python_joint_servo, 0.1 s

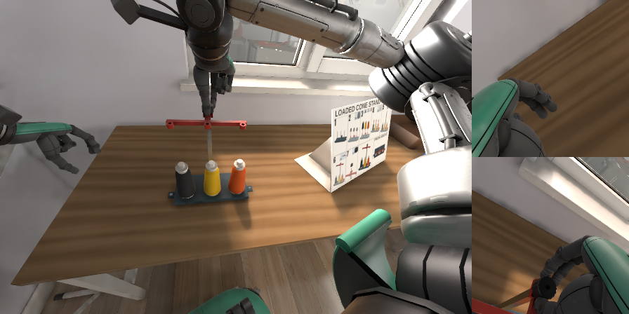R joints 125 47 -90 115 74 -101 92, 507 -160 291, 1 0 -100, 88 -48 1, 21, tips 15 29 124, 24 66 126, 6 64 125, -11 43 56, -22 42 51. L joints 92 54 -79 93 90 -55 12, 600 159 143, -11 -19 -98, -88 48 0, 58, tips 15 -10 125, 24 -83 126, 6 -83 126, -10 -40 66, -22 -40 59. Torso joints 185. Base. Head -28 34. Camera 165 -41 474, 61 -38 -69, -45 -89 9
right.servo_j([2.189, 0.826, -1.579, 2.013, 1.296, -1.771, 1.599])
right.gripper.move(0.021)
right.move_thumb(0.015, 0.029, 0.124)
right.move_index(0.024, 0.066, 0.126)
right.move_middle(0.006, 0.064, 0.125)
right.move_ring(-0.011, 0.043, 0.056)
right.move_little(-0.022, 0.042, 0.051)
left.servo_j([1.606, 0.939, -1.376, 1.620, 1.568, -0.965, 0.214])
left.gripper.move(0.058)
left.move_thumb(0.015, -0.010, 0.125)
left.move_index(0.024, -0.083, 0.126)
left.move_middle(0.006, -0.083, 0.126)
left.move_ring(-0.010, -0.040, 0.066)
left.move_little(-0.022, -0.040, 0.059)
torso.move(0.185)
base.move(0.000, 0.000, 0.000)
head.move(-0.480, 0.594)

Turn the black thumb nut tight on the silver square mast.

right.servo_j([2.187, 0.833, -1.576, 2.016, 1.296, -1.762, 1.581])
right.gripper.move(0.006)
right.move_thumb(0.016, 0.038, 0.122)
right.move_index(0.023, 0.061, 0.125)
right.move_middle(0.006, 0.061, 0.124)
right.move_little(-0.022, 0.042, 0.050)
left.servo_j([1.606, 0.940, -1.376, 1.621, 1.568, -0.965, 0.215])
left.move_thumb(0.015, -0.009, 0.125)
left.move_middle(0.006, -0.082, 0.126)
left.move_little(-0.021, -0.040, 0.059)
